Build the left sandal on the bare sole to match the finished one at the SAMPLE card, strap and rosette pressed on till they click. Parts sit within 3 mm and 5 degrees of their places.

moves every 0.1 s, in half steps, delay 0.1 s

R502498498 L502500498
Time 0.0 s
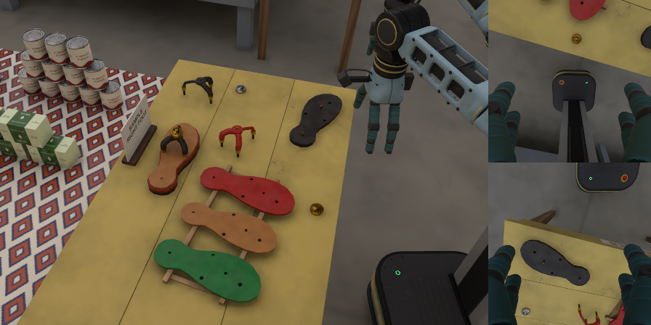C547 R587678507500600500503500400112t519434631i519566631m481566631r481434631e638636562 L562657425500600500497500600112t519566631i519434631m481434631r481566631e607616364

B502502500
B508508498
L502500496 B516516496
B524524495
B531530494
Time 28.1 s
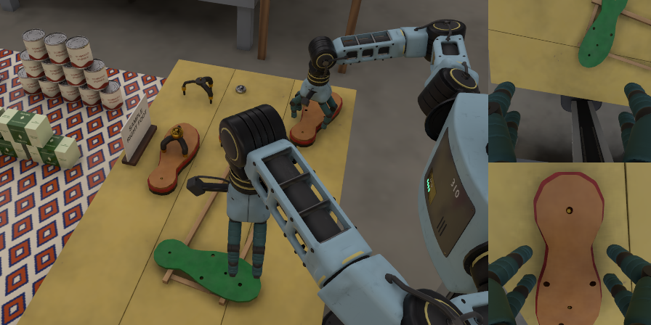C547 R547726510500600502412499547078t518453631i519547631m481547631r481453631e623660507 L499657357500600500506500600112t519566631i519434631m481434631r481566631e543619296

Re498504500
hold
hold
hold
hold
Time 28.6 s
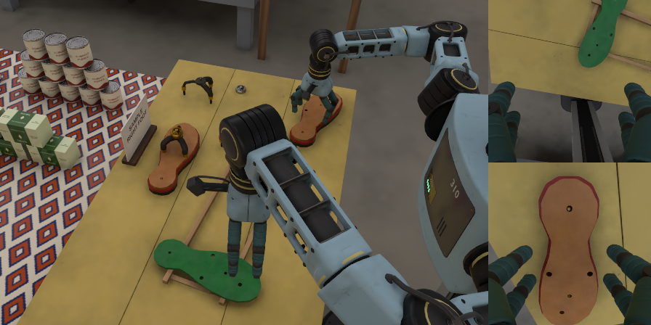C547 R547721510500600502412499547078t518453631i519547631m481547631r481453631e624661507 L499657357500600500506500600112t519566631i519434631m481434631r481566631e543619296

hold
hold
R502498496
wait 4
B506495500
B516486500
B527476500
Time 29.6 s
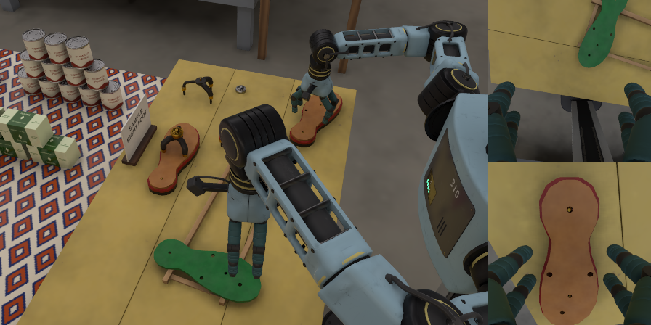C547 R547721509500600503412499547078t518453631i519547631m481547631r481453631e623661508 L499657357500600500506500600112t519566631i519434631m481434631r481566631e542619297

B536468499
B543462499
B547459499
B546460499
B542463499
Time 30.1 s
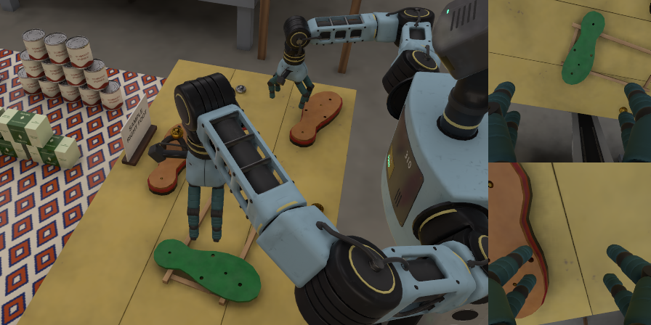C547 R529722528500600502412499547078t518453631i519547631m481547631r481453631e605661525 L480657376500600500506500600112t519566631i519434631m481434631r481566631e524619315

B536469499
B527477500
B515487500
hold
hold
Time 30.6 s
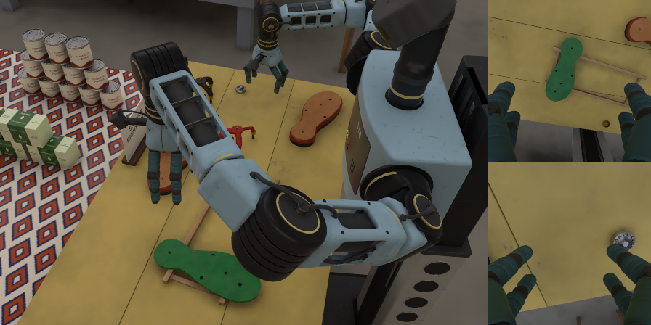C547 R513722544501600502412500547078t518453631i519547631m481547631r481453631e590661541 L464658392500600500506500600112t519566631i519434631m481434631r481566631e509619330

hold
hold
hold
hold
hold
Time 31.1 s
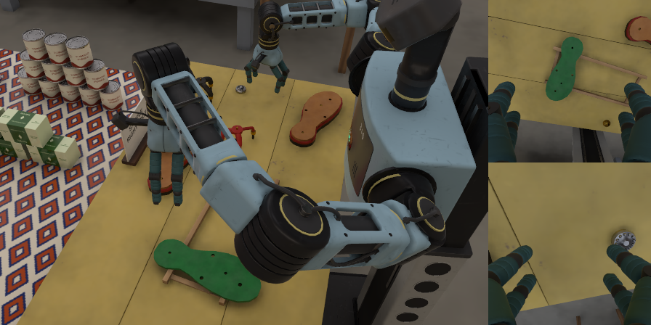C547 R514721543500600502412499547078t518453631i519547631m481547631r481453631e590661541 L465657391500600500506500600112t519566631i519434631m481434631r481566631e509619331

hold
hold
hold
hold
R496480498t500511500i500489500m500489500r500511500
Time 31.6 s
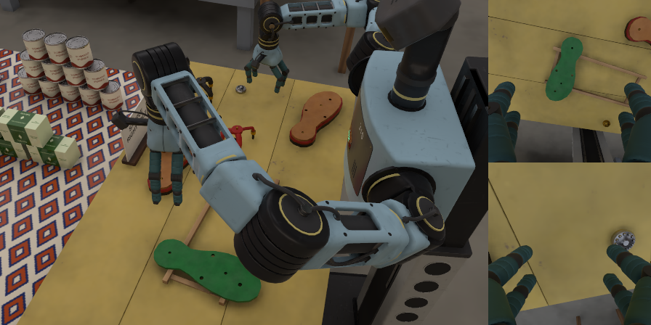C547 R514721543500600502412499547078t518453631i519547631m481547631r481453631e590661541 L465657391500600500506500600112t519566631i519434631m481434631r481566631e509619331

R486458498t500513500i500488500m500488500r500513500
R455440495500502500500t500512500i500488500m500488500r500512500
R419436495500504500500t500512500i500488500m500488500r500512500
R383442495498508500500t500512500i500488500m500488500r500512500
R356452493498510500500t500512500i500488500m500488500r500512500
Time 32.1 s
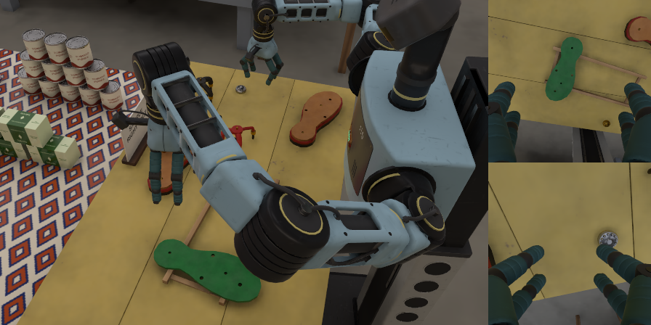C547 R508714543500600502412499548052t518467631i519535631m481535631r481465631e584658543 L465657391500600500506500600112t519566631i519434631m481434631r481566631e509619330

R344462493498512502500t500501500i500498500m500498500r500502500
R344472491498514502500t500506499i500490498m500490498r500510498
R358486489500512502500t500503500i500495500m500495500r500505500e356454469
R376498491500510504500t500506499i500491498m500490498r500509498e375468463
R409510494t500512496i500482494m500482494r500518494e406480466
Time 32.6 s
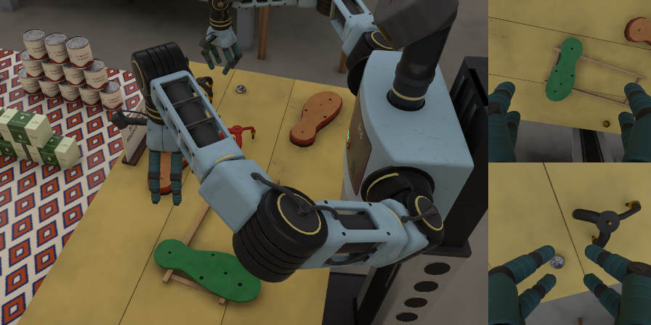C547 R477707542502600500416502555028t518478631i519522630m481522631r481478630e553648542 L465657391500600500506500600112t519566631i519434631m481434631r481566631e509619330

R439520496t500503499i500496499m500496499r500504499
R470518499t500497502i500504502m500504502r500496502
Rt500493503
hold
R502500498
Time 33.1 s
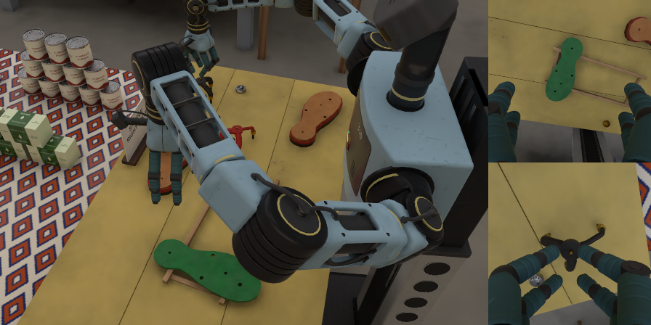C547 R464710541501600500418500557021t518481631i519518630m481518630r481482630e540645537 L465657391500600500506500600112t519566631i519434631m481434631r481566631e509619330

hold
Rm500501500
R502508498
R500526496
R497540494
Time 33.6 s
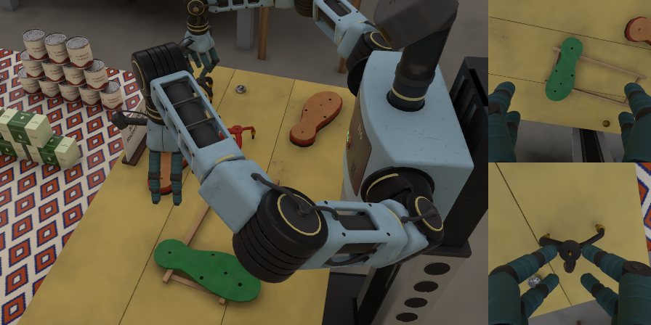C547 R464711541500600500418500557025t518479631i519521631m481521631r481480631e540646537 L465657391500600500506500600112t519566631i519434631m481434631r481566631e509619330

R497546494
R500542496
R502532498
R504520498
R504510498
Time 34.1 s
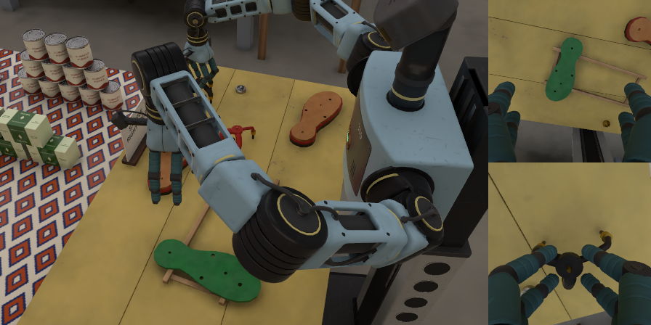C547 R463719541500600500418500557025t518479631i519521631m481521631r481480631e538648536 L465657391500600500506500600112t519566631i519434631m481434631r481566631e509619330

hold
hold
hold
Rt500506500i500495500m500494500r500505500
hold
Rt500506500i500495500r500505500
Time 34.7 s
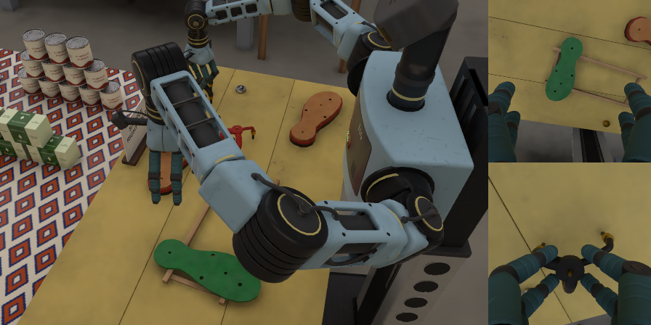C547 R463720541500600500418500557021t518482631i519519631m481519631r481481631e538649536 L465657391500600500506500600112t519566631i519434631m481434631r481566631e509619330

Rt500506500i500494500m500494500r500505500
Rt500505500i500495500m500499500r500506500
Rt500502500i500497500m500498500r500501500
Rt500504498i500494498m500492497r500507497
Rt500507496i500489495m500485494r500513494
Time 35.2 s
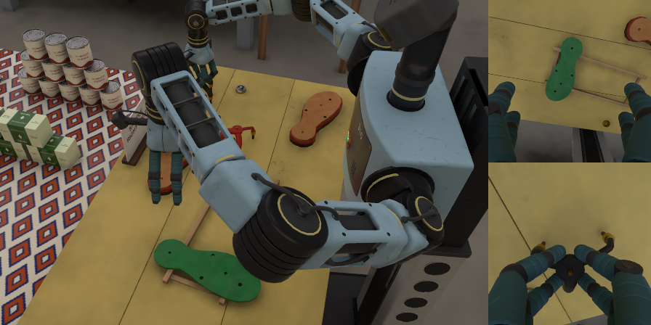C547 R463720541500600500418500557008t518488631i519513631m481516632r481485632e538649536 L465657391500600500506500600112t519566631i519434631m481434631r481566631e509619330

R502496498t500509495i500486493m500482492r500516492
R502486498r500515493
R502472498
R506452497t500505498
R510438497i500491496
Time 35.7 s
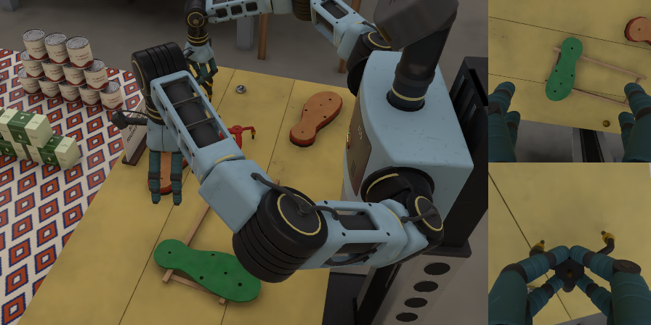C547 R463718541500600500418500557000t519493629i519507629m481514631r481487631e539648537 L465657391500600500506500600112t519566631i519434631m481434631r481566631e509619330

R514438497
R516450496t500505498i500490495m500483492r500516493
R512468497t500507497i500488494m500481491r500518492
Rt500505498i500490495m500483492r500516493
Rt499504498i500492496m500484493r500515493
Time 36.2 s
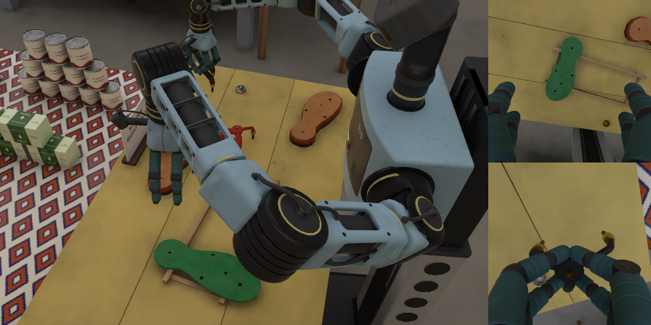C547 R465708540500600500418499557000t519494628i519507628m481513631r481487631e542646538 L465657391500600500506500600112t519566631i519434631m481434631r481566631e509619330

hold
hold
B499500500
B491502500
B476504499
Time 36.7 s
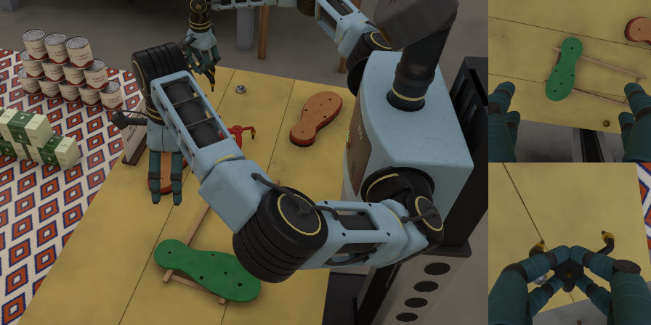C547 R465708540500600500418500557000t519494628i519507628m481513631r481486631e542646538 L465657391500600500506500600112t519566631i519434631m481434631r481566631e509619330

B461507499
B450508498
B446509498
B450508498
B460507499
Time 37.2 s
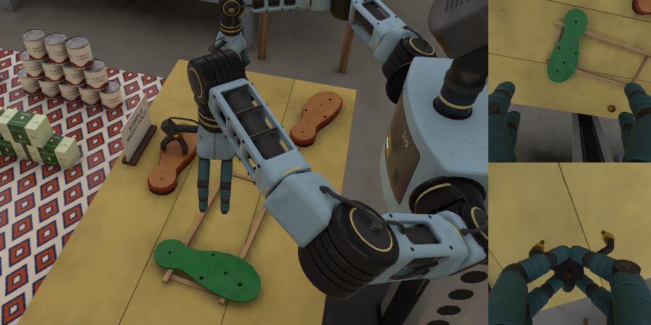C547 R490707535499600500418499557000t519494628i519507628m481513631r481486631e563646534 L489657386499600500507500600112t519566631i519434631m481434631r481566631e529619326

B475504499
hold
hold
hold
hold
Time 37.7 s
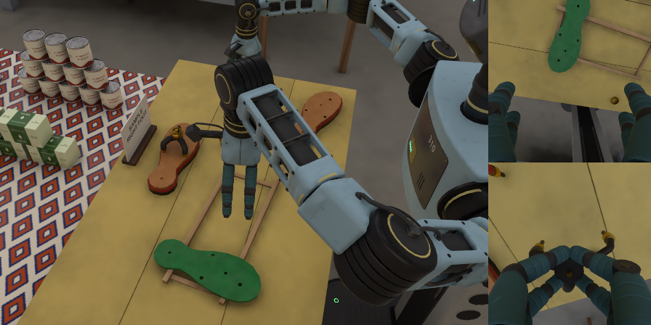C547 R497708534500600500418500558000t519494628i519507628m481513631r481486631e574646531 L495658385500600500507500600112t519566631i519434631m481434631r481566631e539619324

hold
hold
hold
hold
R521492494500514500500
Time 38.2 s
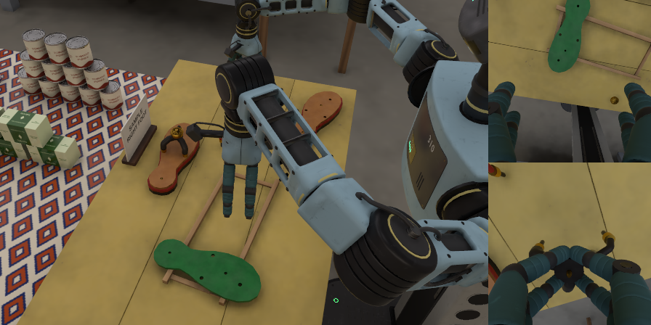C547 R497708534500600500418500558000t519494628i519507628m481513631r481486631e574646531 L496657385500600500507500600112t519566631i519434631m481434631r481566631e539619324

R547482491500530500500
R573478486502554500500
R587482485502572498500i500491496m500483493r500516493
R589490482500582498500t500506497i500489494m500481491r500518491
R583494485500588496500t500507497i500487493m500479490r500521490
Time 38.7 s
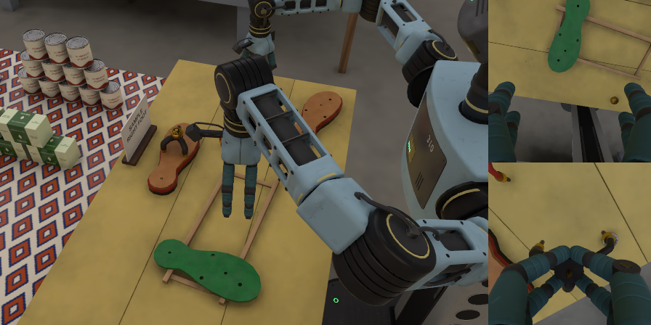C547 R508705532500600501439499580000t519494628i519507628m481513631r481486631e584647534 L496657385500600500507500600112t519566631i519434631m481434631r481566631e539619324

R579496485500590496500t500508496i500486492m500478489
R575496486500590496500
R573498486500590496500i500486493
R573498486500590496500
R571498486500590496500
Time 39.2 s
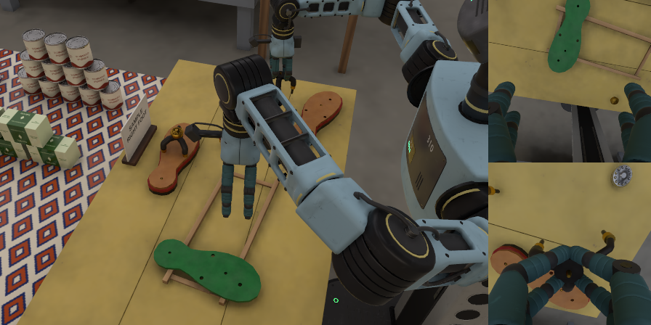C547 R524705530502600500499500600000t519494628i519506628m481513631r481486631e598652537 L496657385500600500507500600112t519566631i519434631m481434631r481566631e539619324

R573500486498590496500
R573500486498588498500e563530491
R577502486498588498500e571534488
R581504485498588498500e573540482
R587508485498588496500
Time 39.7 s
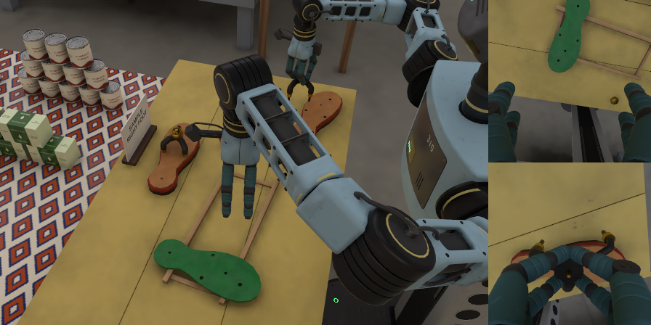C547 R539705527502600498558501581000t519494628i519506628m481513631r481486631e612657536 L496657385500600500507500600112t519566631i519434631m481434631r481566631e539619324

R589516484498580496500
R585526485498568496500
R561536487498546498500
R535538492
R516530496500510498500
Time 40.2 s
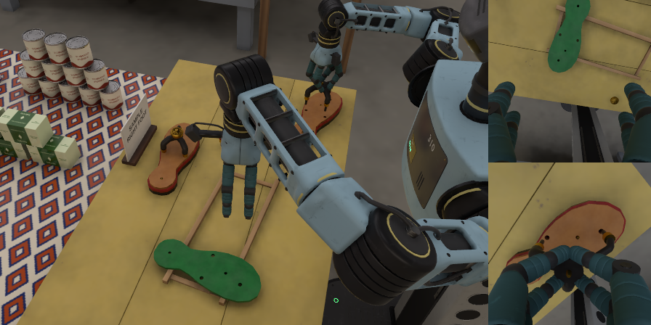C547 R555710525501600495590501544000t519494628i519506628m481513631r481486631e629664530 L496657385500600500507500600112t519566631i519434631m481434631r481566631e539619324

Rt499506498i500488494m500481491r500519491
Rt499504498i500490495m500483492r500517492
Rt499503499i500492496m500485493r500515493
Rr500515494
hold
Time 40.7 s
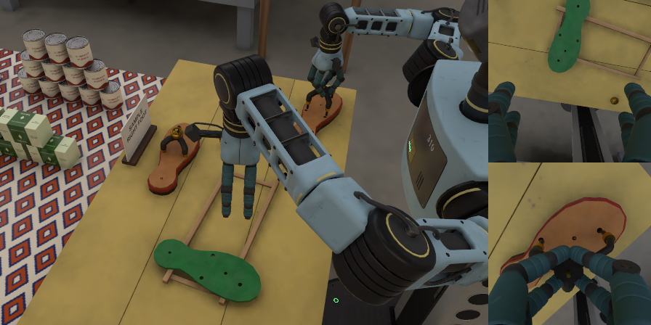C547 R556713525502600495591500542000t519494628i519507628m481513631r481486631e631664529 L496657385500600500507500600112t519566631i519434631m481434631r481566631e539619324

R500498496
R496500496498498500500
R496502496
Re496504502
R500504498
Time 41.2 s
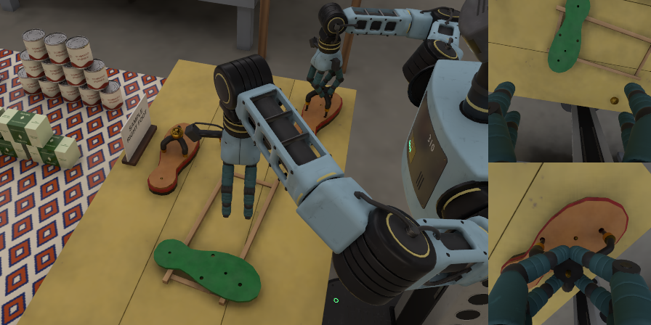C547 R555713525502600494591500542000t519494628i519507628m481513631r481486631e630664530 L496657385500600500507500600112t519566631i519434631m481434631r481566631e539619324

R502508498
R502512498
R502516498
R502516498
hold
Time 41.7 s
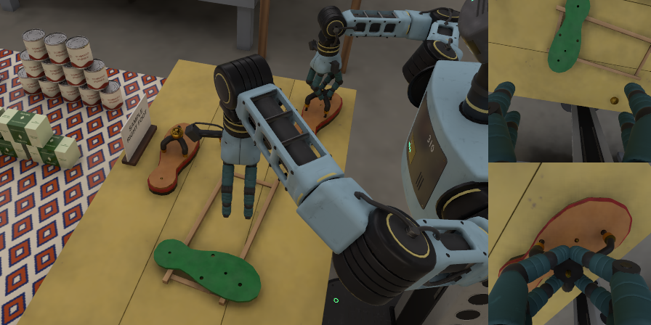C547 R555716525502600494591500542000t519494628i519507628m481513631r481486631e630664530 L496657385500600500507500600112t519566631i519434631m481434631r481566631e539619324

hold
hold
hold
R502506498t499508496i500486492m500478489r500523489
R502514498t499510495i500483490m500475487r500526487
R502518498i500482490m500475486r500526486
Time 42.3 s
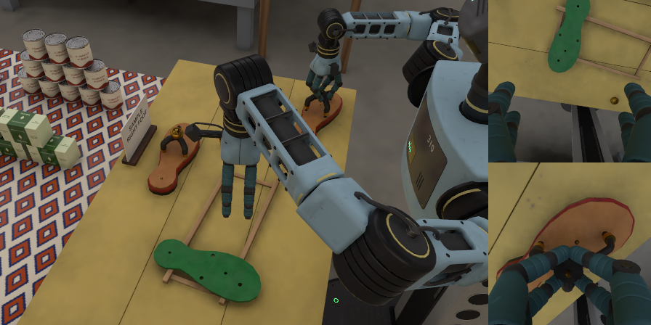C547 R555718525502600494591501542000t519494628i519506628m481512631r481486631e631664530 L496657385500600500507500600112t519566631i519434631m481434631r481566631e539619324

R502518498
R502518498e500504500
R502518498t500511494i500481489m500474485r500527485e500504500
R502524498t499513493i500478486m500470482r500531482e500504500
R502526500t499516491i500474482m500466478r500534478e500502500
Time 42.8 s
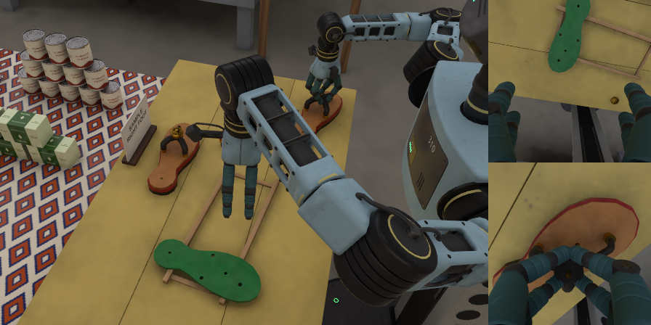C547 R555720524502600494590501543000t519495627i519506628m481512630r481487630e630664530 L496657385500600500507500600112t519566631i519434631m481434631r481566631e539619324

R502526500t499517489i500471479m500464475r500537475
Rt499518489i500471478m500463474r500538474
Ri500470478m500462473
R502522500t499519488i500469476m500461472r500539472
R502512500m500461471
R502500500r500540471
R502492498
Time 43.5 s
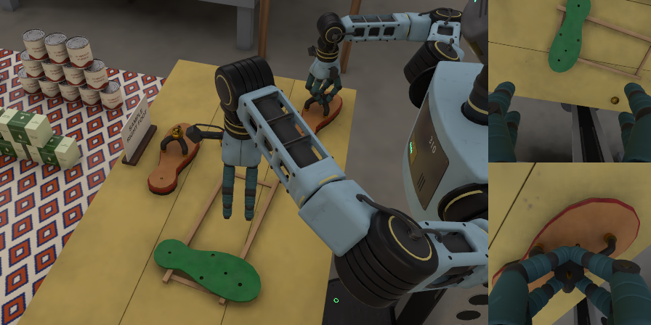C547 R555720524502600494590501543000t519496627i519505627m481512630r481487630e630665530 L496657384500600500507500600112t519566631i519434631m481434631r481566631e539619324

R502488498
R502488498
R504488498
Rm500461471
hold
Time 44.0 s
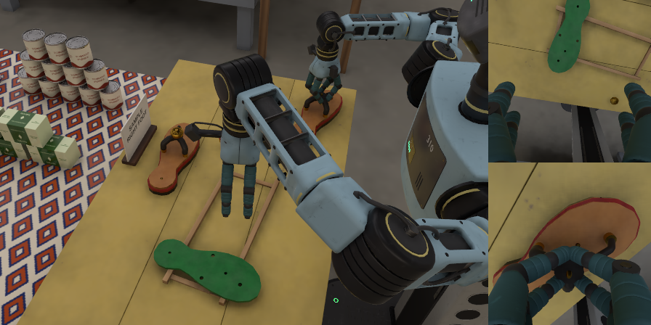C547 R555719525502600494590500543000t519496627i519506627m481512630r481487630e631664530 L496657385500600500507500600112t519566631i519434631m481434631r481566631e539619324

hold
hold
R502500498t500516490i500472480m500464475r500536475
R502502498t500503497i500488492m500480489r500520489
R502504498t499487503i500509502m500502499r500499499
Rt499482504i500517503m500511501r500490501
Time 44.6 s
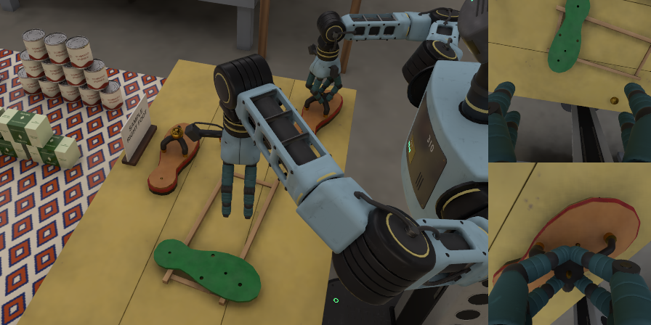C547 R555719525502600494591501542000t519495627i519506627m481512630r481487630e631664529 L496657385500600500507500600112t519566631i519434631m481434631r481566631e539619324

R502496498t499482504i500520504m500513501r500490501
R502490498t500487502i500519503m500512501r500489501
R502478496t500490502i500507502m500505501r500495501
R497462492i500501500m500501500r500499500e494504503
R479448476i500497500m500499500e473498513
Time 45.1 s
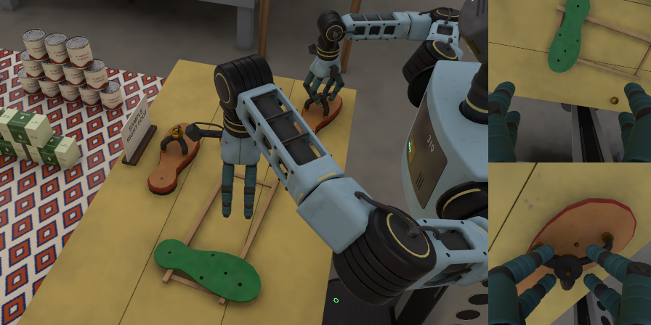C547 R555718525502600494591501542035t519475631i519526631m481525631r481476631e631664530 L496657385500600500507500600112t519566631i519434631m481434631r481566631e539619324

R459442454t500502500e446490524
R435452422t500504499m500499500r500501500
R420466396502500502500
R418480376
R425488363502500502500t500501500
